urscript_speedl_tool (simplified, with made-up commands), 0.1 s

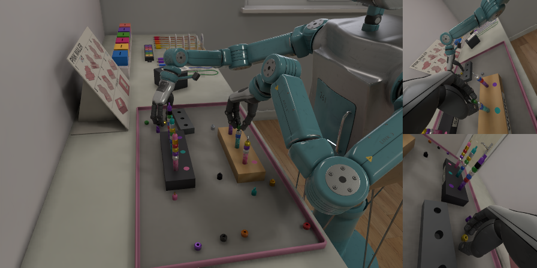R -120 522 911, 0 100 0, -50 0 -87, 27, tips 15 26 125, 24 68 126, 7 68 126. L 124 427 727, 0 100 0, 71 0 -71, 7, tips 15 -37 124, 24 -59 125, 6 -59 125. Base. Camera 547, 1 54 84, 100 -3 0

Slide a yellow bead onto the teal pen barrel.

right: speedl(in_tool([-0.002, -0.002, 0.000, 0.00, 0.00, 0.00]), a=5)
right: rq_move(182)
right: set_thumb([0.000, 0.000, 0.000])
right: set_index([0.000, 0.000, 0.000])
right: set_middle([0.000, 0.000, 0.000])
left: speedl(in_tool([-0.002, 0.000, 0.004, 0.00, 0.00, 0.00]), a=5)
left: rq_move(255)
left: set_thumb([0.000, 0.000, 0.000])
left: set_index([0.000, 0.000, 0.000])
left: set_middle([0.000, 0.000, 0.000])
set_base([0.000, 0.000, 0.00])
